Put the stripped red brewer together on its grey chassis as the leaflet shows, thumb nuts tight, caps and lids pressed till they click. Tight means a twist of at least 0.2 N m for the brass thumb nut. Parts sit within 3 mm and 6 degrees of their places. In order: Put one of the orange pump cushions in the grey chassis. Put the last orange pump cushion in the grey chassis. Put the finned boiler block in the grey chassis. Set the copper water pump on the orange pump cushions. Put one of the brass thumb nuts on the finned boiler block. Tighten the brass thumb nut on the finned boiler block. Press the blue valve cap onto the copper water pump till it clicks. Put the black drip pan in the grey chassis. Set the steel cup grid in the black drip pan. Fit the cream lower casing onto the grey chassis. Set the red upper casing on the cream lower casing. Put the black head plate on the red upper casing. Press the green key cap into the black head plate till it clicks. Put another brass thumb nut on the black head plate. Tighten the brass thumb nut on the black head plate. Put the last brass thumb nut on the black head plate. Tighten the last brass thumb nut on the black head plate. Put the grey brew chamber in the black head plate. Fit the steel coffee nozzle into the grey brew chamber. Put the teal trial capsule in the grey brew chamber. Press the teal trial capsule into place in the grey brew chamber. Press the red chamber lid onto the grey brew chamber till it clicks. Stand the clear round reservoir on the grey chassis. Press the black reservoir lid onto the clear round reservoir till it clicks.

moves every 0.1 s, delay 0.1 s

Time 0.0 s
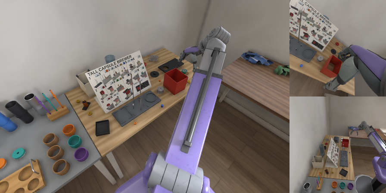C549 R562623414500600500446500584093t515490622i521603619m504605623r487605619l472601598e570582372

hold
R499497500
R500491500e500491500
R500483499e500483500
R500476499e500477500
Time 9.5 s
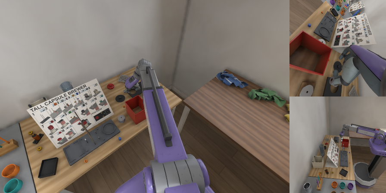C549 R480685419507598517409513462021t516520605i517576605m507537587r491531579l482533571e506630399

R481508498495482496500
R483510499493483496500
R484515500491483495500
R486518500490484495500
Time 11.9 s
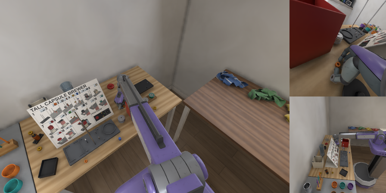C549 R461729418522597489455500411006t517529603i518565603m506535585r492531577l482532569e468674427

Rt500497501i499504502m500501502
Rt500497501l500500501
Rt500498501i499505502
Rt500501500i500500501
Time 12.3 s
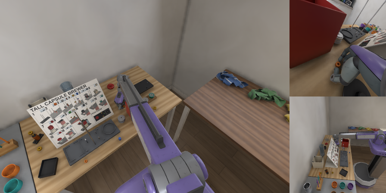C549 R461729418522597489455500411010t517527604i518568605m506536587r492531578l482532570e468674427

Rt500505500i500496500
hold
Rt500504500i500496500
Ri501496500
Rt500502500i501496499
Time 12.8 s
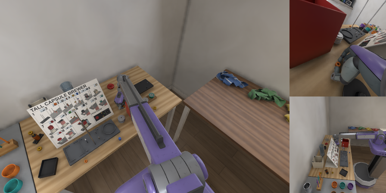C549 R461729418522597489455500411004t517531604i518564605m506536587r492531578l481532570e468674427

Rt500502500i501495499
Rt500499500i500499500
Rt500502499i500497499m500499498r500500499l501500499
Rt501506497i501494496m500498496r500499496l502499496
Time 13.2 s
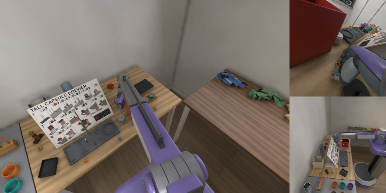C549 R461729418522597489455500411001t518532604i519561605m506536587r492531578l482532570e468674427

Rt501509496i502491495m500498496
Rt500506497i501493496m500498496r500499496l502499496
Rt500505498i501495498m500498496r500499496l502500496
R501500500t499504498i500496498m500499496r500499496l501499496
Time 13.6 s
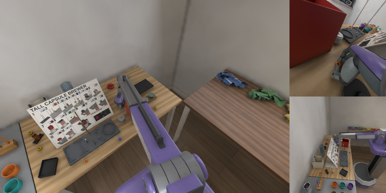C549 R461729418522597489455500411000t518534604i519560604m506534582r492530574l483531565e468674427

R501501499t500503498m500499496r500499496l501499496
R501501499t500503498i501494497m500499496r500499496l501500497
R501501499t500504498i501493497m500499496r500499496
Rt500505497i502492496m500499496r500499496l500500498
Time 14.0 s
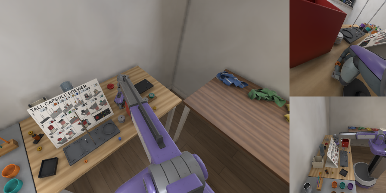C549 R461729418522597489455500411000t518535604i519561604m507532577r492529569l484530560e468674428

Rt500506497i502491496m500499496r500499496l500500498
R501496499500501500500t500508496i502490495m500500497r500500496
R501485499500502500500i501489494m500500497l500501499
R500475499500505501500t500507496i501491495r500500497l500501499
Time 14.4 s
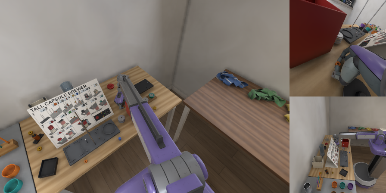C549 R462728418522597488454500411000t518535604i519560604m507532572r492528566l483530558e469671427

R498473499502511501500t500504497i501494497m500501498
R498476498504515501500t500503498i501495498r499501498
R499481498508515503500m500501500l501500501
R500484498511514504500
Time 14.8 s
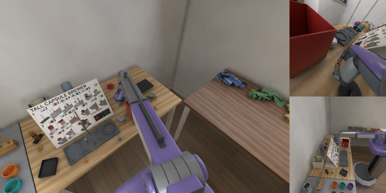C549 R461718418520597489443502418000t518534604i519560604m507533570r492528564l483531556e472664425

R499484498512515504500r500500499
R499483499511516504500t500504497i501493496
R499482500509516504500i501494497
R499481501508517505500
